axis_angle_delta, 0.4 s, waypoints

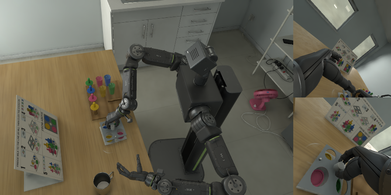R 516 46 77, -1 1 -100, 100 8 -1, 24, tips 11 21 104, 20 58 105, 5 56 105, -9 36 47, -18 35 43. L 449 335 230, 35 -94 0, -94 -35 0, 81, tips 13 10 103, 18 -89 104, 3 -90 105, -11 -90 102, -24 -88 86. Base. Camera 504 797 1260, -14 -62 -77, -99 13 8

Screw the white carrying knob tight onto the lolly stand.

right position: 0.0 -0.1 0.0; rotation: 0.01 -0.01 1.00 47.9; gripper: 3.0; thumb: 0.1 -0.3 0.0; index: 0.0 0.3 0.0; middle: 0.0 0.4 0.0; ring: 0.0 -0.2 0.5; little: 0.0 -0.1 0.6
left position: 0.0 -0.1 0.0; rotation: 0.86 0.43 0.28 0.1
base: 0.0 0.0 0.0
